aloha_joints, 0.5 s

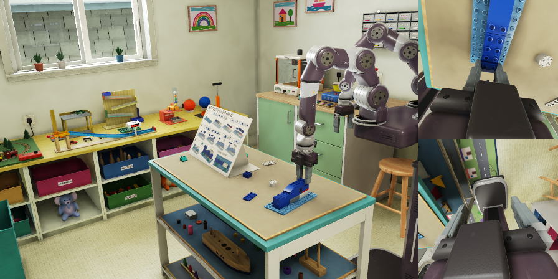R joints -30 27 20 114 0 20 31, 349 -22 165, 0 0 -100, 0 -100 0, 94. L joints 71 24 46 105 2 5 26, 152 456 81, 0 0 -100, 99 16 0, 30. Torso joints 741. Base. Camera -860 1507 731, 82 -49 -31, -53 -85 -5
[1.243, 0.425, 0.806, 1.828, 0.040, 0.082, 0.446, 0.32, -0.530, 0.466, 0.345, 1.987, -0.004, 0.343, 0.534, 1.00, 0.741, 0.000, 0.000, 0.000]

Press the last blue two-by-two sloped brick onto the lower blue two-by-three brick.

[1.246, 0.463, 0.819, 1.798, 0.054, 0.064, 0.430, 0.00, -0.533, 0.468, 0.344, 1.984, -0.008, 0.347, 0.541, 1.00, 0.741, 0.000, 0.000, 0.000]
